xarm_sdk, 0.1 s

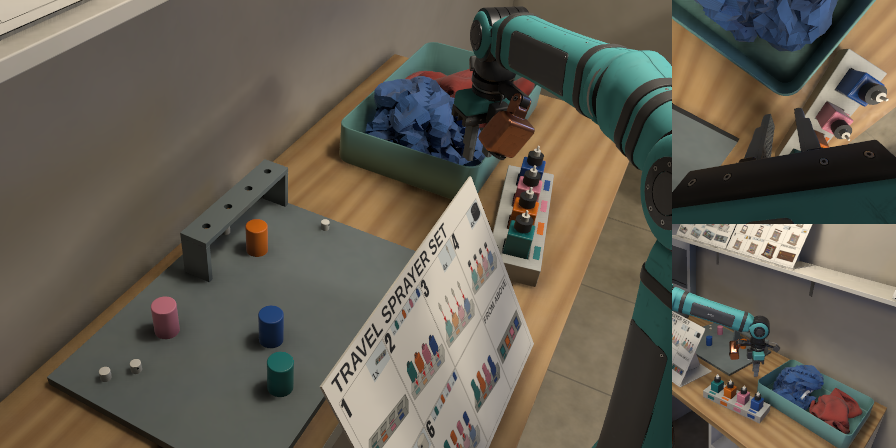R 562 -405 134, -1 0 -100, -46 -89 1, 29. Base. Camera 78 595 824, 49 -61 -63, -75 -66 5
arm.set_servo_cartesian([561.5, -405.0, 133.6, 179.7, 0.2, -27.2])
arm.set_gripper_position(225)
base.move(0.0, 0.0, 0.0)

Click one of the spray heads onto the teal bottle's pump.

arm.set_servo_cartesian([598.5, -341.8, 116.4, 180.2, 0.2, -19.2])
arm.set_gripper_position(213)
base.move(0.1, 0.0, 0.0)
